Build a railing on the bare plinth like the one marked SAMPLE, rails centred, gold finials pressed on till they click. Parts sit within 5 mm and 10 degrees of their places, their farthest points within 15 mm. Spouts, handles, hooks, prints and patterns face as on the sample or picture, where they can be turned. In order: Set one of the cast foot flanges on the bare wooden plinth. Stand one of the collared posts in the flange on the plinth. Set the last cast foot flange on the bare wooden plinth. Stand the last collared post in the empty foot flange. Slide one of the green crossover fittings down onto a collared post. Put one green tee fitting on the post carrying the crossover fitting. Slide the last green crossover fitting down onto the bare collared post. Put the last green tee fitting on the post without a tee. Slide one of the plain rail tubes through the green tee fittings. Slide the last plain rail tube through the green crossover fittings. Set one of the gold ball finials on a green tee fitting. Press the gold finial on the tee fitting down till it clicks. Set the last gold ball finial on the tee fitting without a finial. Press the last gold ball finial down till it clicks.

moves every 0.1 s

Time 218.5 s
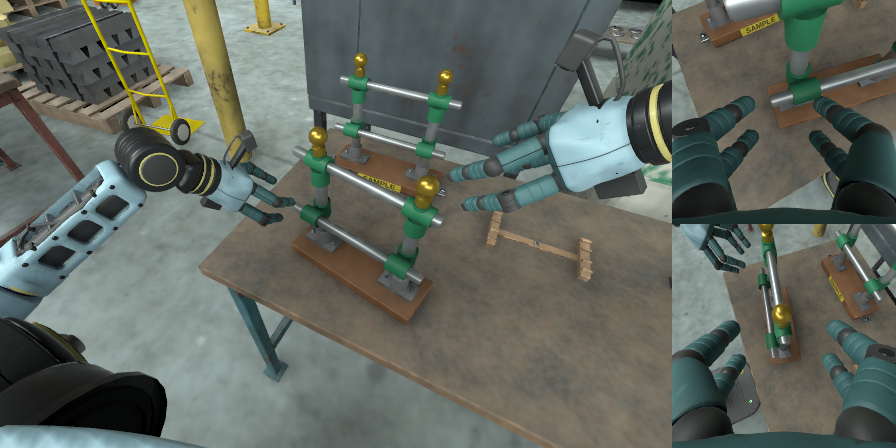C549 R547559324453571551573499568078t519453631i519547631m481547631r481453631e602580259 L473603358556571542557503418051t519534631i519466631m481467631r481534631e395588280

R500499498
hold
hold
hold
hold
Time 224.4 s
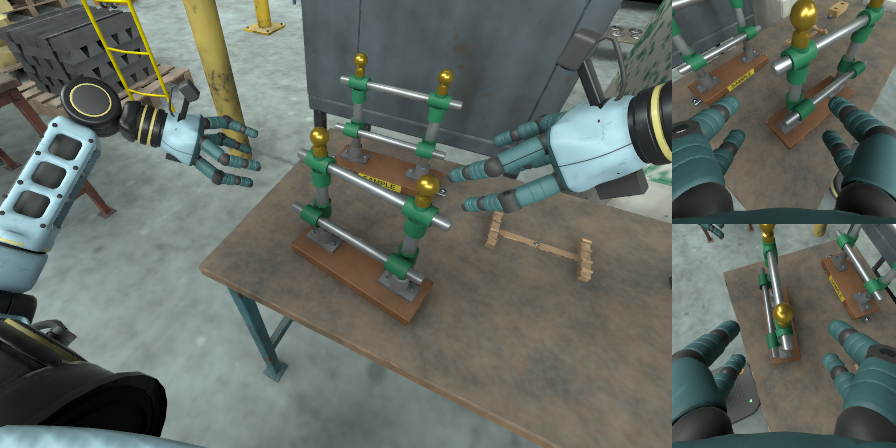C549 R547559324453571551573499568079t519453631i519548631m481548631r481452631e602580259 L464585366585550518521500402079t519548631i519452631m481452631r481548631e399588288

L513546489
L515554488
L517558488e508519482
L518558489
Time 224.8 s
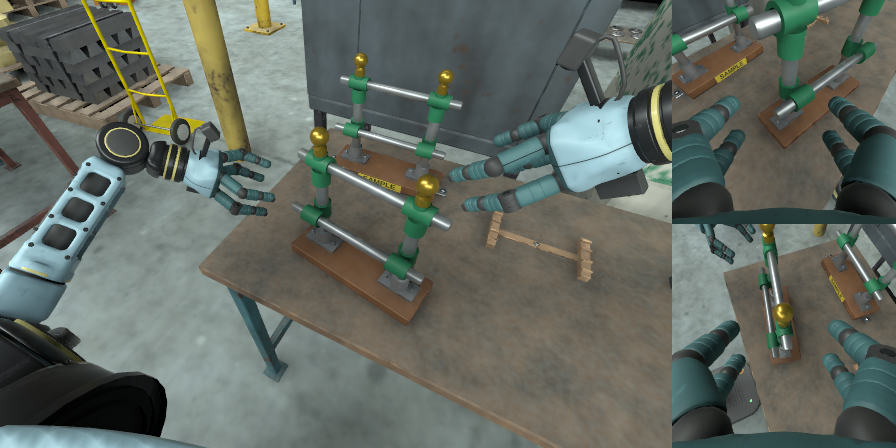C549 R547559324453572551573499568079t519453631i519548631m481548631r481452631e602580259 L468603363585550518521500402079t519548631i519452631m481452631r481548631e401596282

L518555490
L515546492
L511534494
L507520496
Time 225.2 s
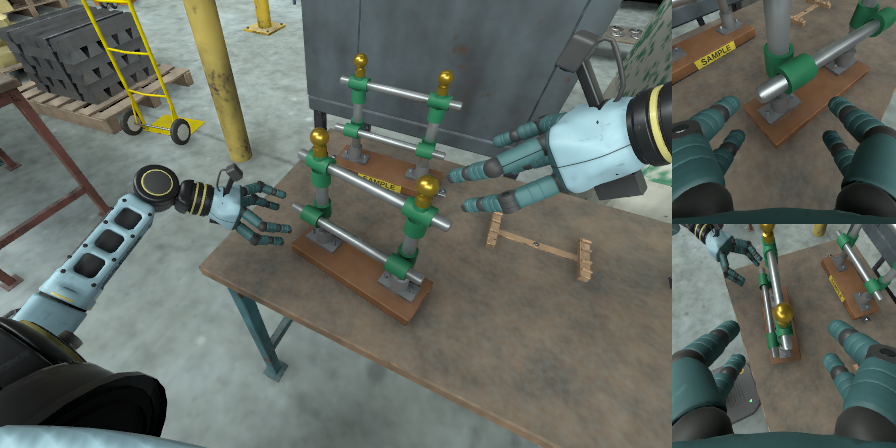C549 R547559324453572551573499568079t519453631i519548631m481548631r481452631e602580259 L474620361585550518521500402079t519548631i519452631m481452631r481548631e404601278

hold
L501502498
hold
hold
hold
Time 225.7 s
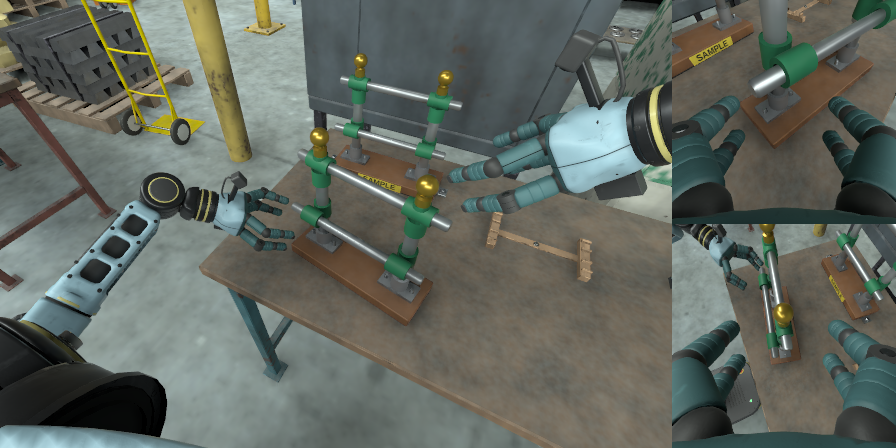C549 R547559324453571551573499568079t519453631i519548631m481548631r481452631e602580259 L474622360585550518521500402079t519548631i519452631m481452631r481548631e405601277

L501499498500501500500
L503499496
L505499495
L506499495
L505499495
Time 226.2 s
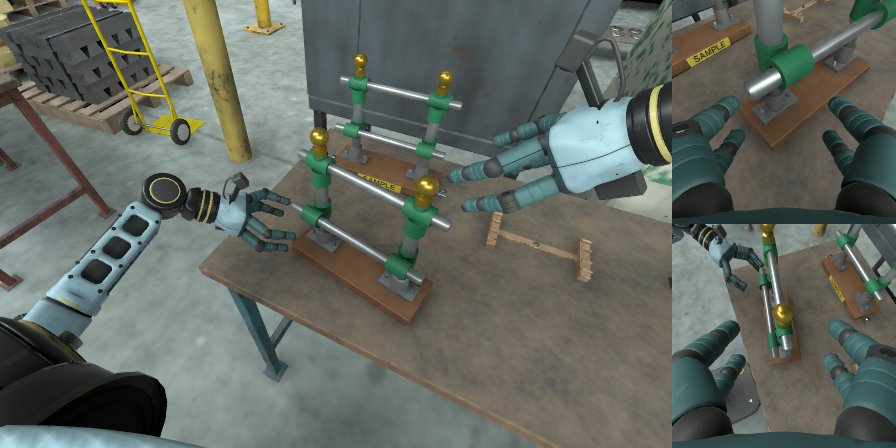C549 R547559324453571551573499568079t519453631i519548631m481548631r481452631e602580259 L475622359585550517520500402079t519548631i519452631m481452631r481548631e405602277

L505499495
L505499495
L505499495
L505499495
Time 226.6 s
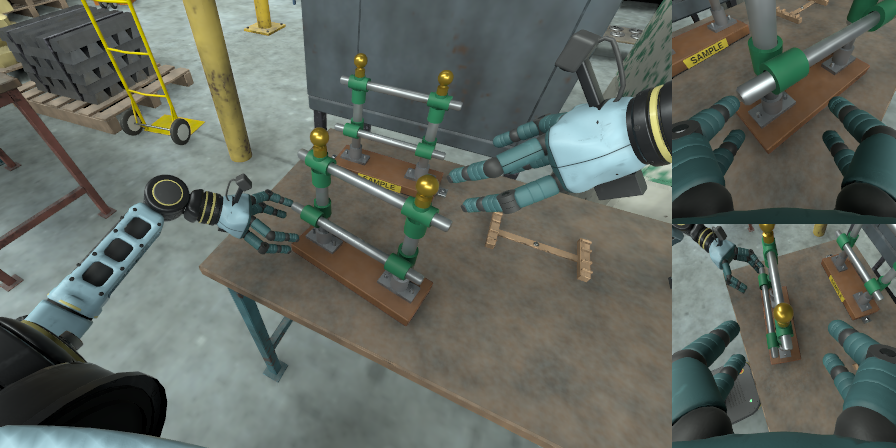C549 R547559324453571551573499568079t519453631i519548631m481548631r481452631e602580259 L477622358585550517520500402079t519548631i519452631m481452631r481548631e405602276

hold
hold
hold
hold
L496499502
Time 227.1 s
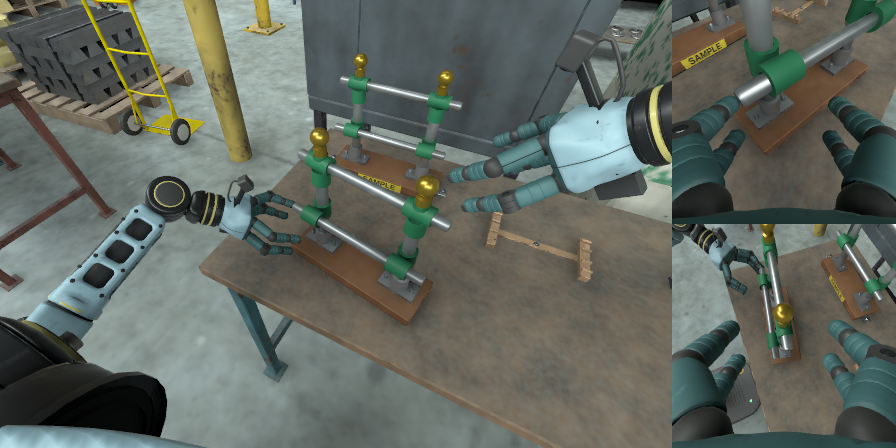C549 R547559324453571551573499568079t519453631i519548631m481548631r481452631e602580259 L478622358585550517520500402079t519548631i519452631m481452631r481548631e405602276

L490499505
L483495505
L478490501
L471482495
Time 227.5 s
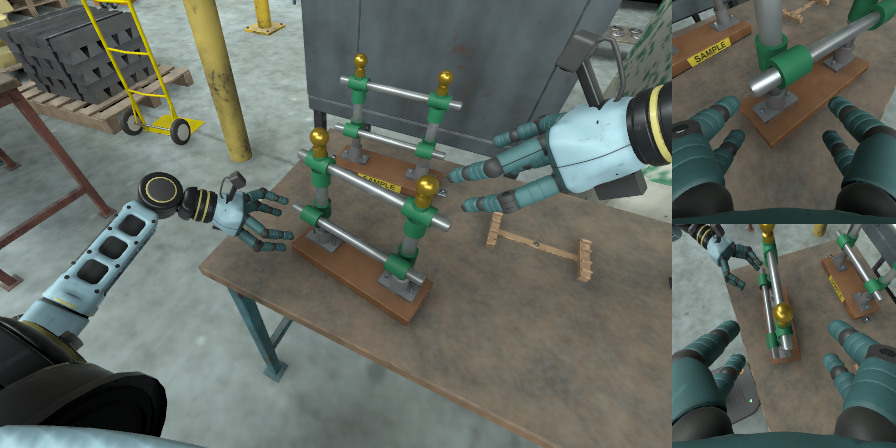C549 R547559324452571551573499568079t519453631i519548631m481548631r481452631e602580259 L473621359585550517520500402079t519548631i519452631m481452631r481548631e404601276

L465478492
L467479491
L473483492
L484490495
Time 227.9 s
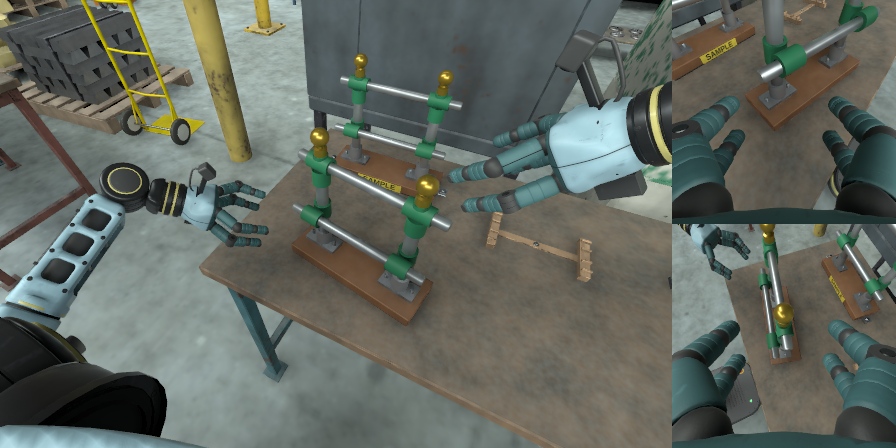C549 R547559324452571551573499568079t519453631i519548631m481548631r481452631e602580259 L462615357585550517520500402079t519548631i519452631m481452631r481548631e401598273

L493494497
hold
hold
hold
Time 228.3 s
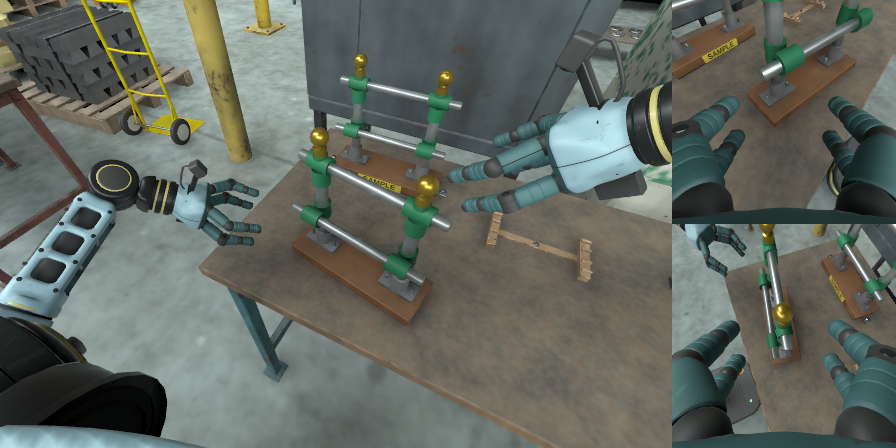C549 R547559324452571551573499568079t519453631i519548631m481548631r481452631e602580259 L460613356585550517520500402079t519548631i519452631m481452631r481548631e400598272

hold
hold
hold
hold
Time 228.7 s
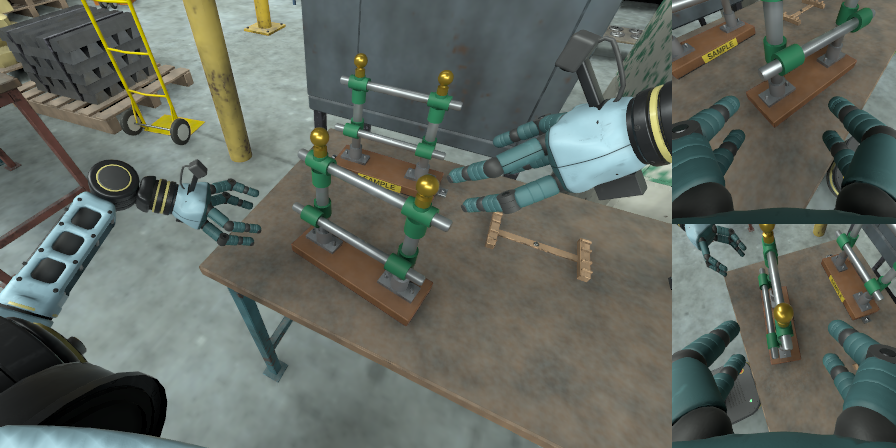C549 R547559324453571551573499568079t519453631i519548631m481548631r481452631e602580259 L460613356585550517520500402079t519548631i519452631m481452631r481548631e400598272

hold
hold
hold
hold
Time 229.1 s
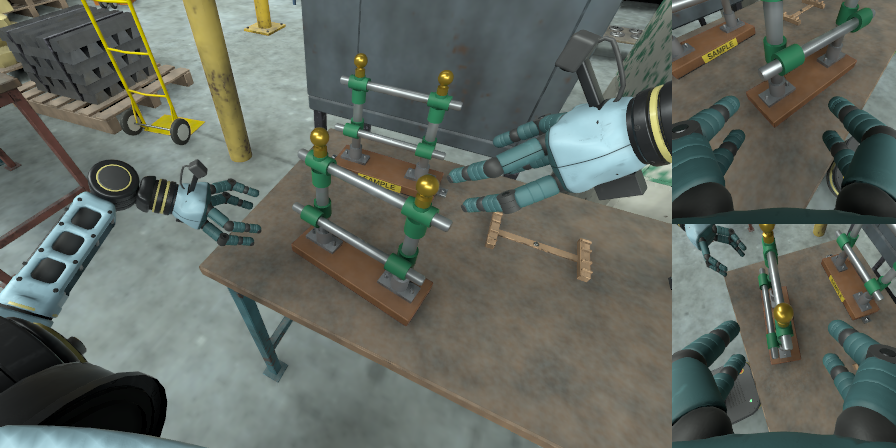C549 R547559324453571551573499568079t519453631i519548631m481548631r481452631e602580259 L460613356585550517520500402079t519548631i519452631m481452631r481548631e400598272

done
